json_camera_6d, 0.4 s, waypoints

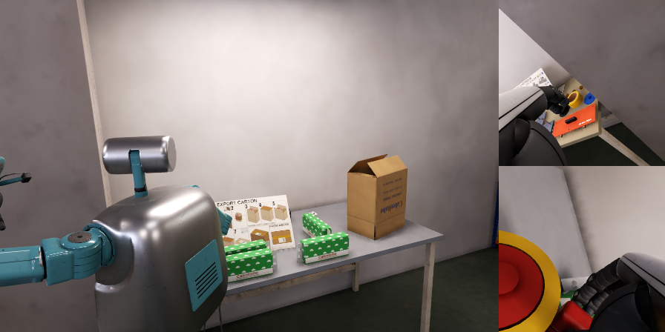R -365 368 1803, 44 78 43, -53 -16 83, 16, tips 16 29 124, 24 60 126, 6 60 125. L -728 162 966, -1 96 27, 72 19 -66, 96, tips 15 36 107, 21 -130 107, 4 -131 108. Base. Camera 1607, -5 -98 -21
{"right": {"position": [-0.365, 0.368, 1.803], "rotation": [-0.723, 0.599, -0.344, -0.529, -0.159, 0.834], "gripper": 0.016, "thumb": [0.016, 0.029, 0.124], "index": [0.024, 0.060, 0.126], "middle": [0.006, 0.060, 0.125]}, "left": {"position": [-0.728, 0.162, 0.966], "rotation": [0.690, -0.183, 0.701, 0.724, 0.194, -0.662], "gripper": 0.096, "thumb": [0.015, 0.036, 0.107], "index": [0.021, -0.130, 0.107], "middle": [0.004, -0.131, 0.108]}, "base": [0.000, 0.000, 0.000]}

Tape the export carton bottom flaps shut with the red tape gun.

{"right": {"position": [-0.378, 0.335, 1.790], "rotation": [-0.538, 0.805, -0.249, -0.588, -0.147, 0.796], "gripper": 0.001, "thumb": [0.017, 0.053, 0.115], "index": [0.022, 0.048, 0.121], "middle": [0.006, 0.050, 0.120]}, "left": {"position": [-0.728, 0.162, 0.966], "rotation": [0.690, -0.183, 0.700, 0.724, 0.194, -0.662], "gripper": 0.096, "thumb": [0.015, 0.036, 0.107], "index": [0.021, -0.130, 0.107], "middle": [0.004, -0.131, 0.109]}, "base": [0.000, 0.000, 0.000]}
